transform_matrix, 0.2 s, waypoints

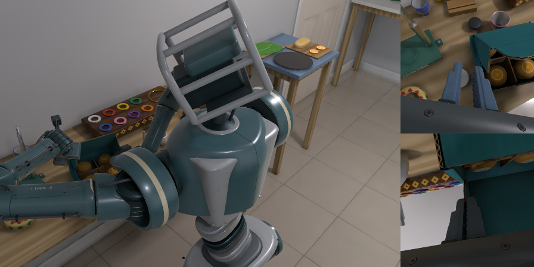R 496 1 105, 91 -16 -38, 16 99 -3, 2. L 501 200 197, 63 -25 -74, -55 -81 -20, 16. Base. Camera -449 540 980, 57 -57 -59, -69 -72 4
right matrix: -0.376 0.156 0.913 0.496 0.033 0.987 -0.155 0.001 -0.926 -0.029 -0.376 0.105; gripper: 0.002
left matrix: 0.548 -0.553 0.628 0.501 -0.533 -0.809 -0.247 0.200 0.645 -0.199 -0.738 0.197; gripper: 0.016
base: 0.000 0.000 0.000

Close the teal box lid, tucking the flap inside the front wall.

right matrix: -0.382 0.157 0.911 0.495 0.040 0.987 -0.154 0.001 -0.923 -0.023 -0.383 0.104; gripper: 0.000
left matrix: 0.478 -0.713 0.513 0.521 -0.705 -0.660 -0.260 0.202 0.524 -0.237 -0.818 0.216
